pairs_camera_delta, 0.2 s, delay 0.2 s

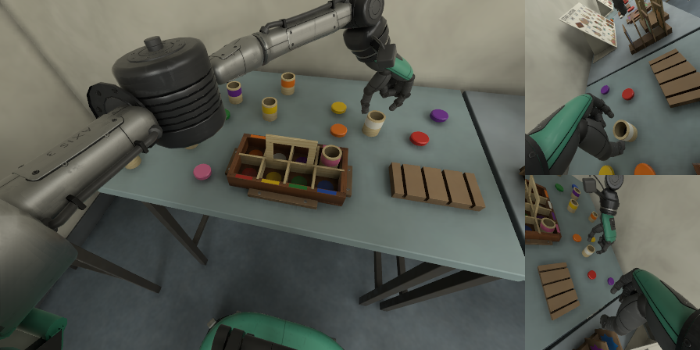R 427 -88 336, 21 52 83, -36 -75 56, 28, tips 15 17 124, 15 76 126, 7 44 74, -10 40 66, -21 39 60. L 267 -155 534, 5 58 81, -99 11 -2, 30, tips 15 -16 124, 15 -78 125, 6 -43 74, -10 -40 66, -21 -39 60. Base. Camera 430, -5 -58 -81

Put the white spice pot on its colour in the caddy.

R: position x=+0 y=+0 z=+0 grip=+1 thumb thumb_x=+0 thumb_y=+0 thumb_z=+0 middle middle_x=+0 middle_y=+0 middle_z=-1 ring ring_x=+0 ring_y=+0 ring_z=-1 little little_x=+0 little_y=+0 little_z=+0 | L: position x=+2 y=+11 z=+11 grip=-1 thumb thumb_x=+0 thumb_y=+0 thumb_z=+0 index index_x=+0 index_y=-1 index_z=+0 middle middle_x=+0 middle_y=+0 middle_z=+0 ring ring_x=+0 ring_y=+0 ring_z=+0 little little_x=+0 little_y=+0 little_z=+0 | base forward=+0 left=+0 turn_left=+0.0
